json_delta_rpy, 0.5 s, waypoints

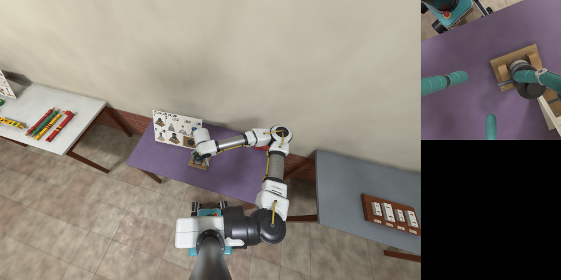R 407 24 283, 0 0 -100, 93 36 0, 70, tips 0 -42 199, 36 21 199, -35 21 199. Base. Camera 42 -8 1215, 48 -1 -88, -3 -100 0

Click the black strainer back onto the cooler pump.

{"done": true}
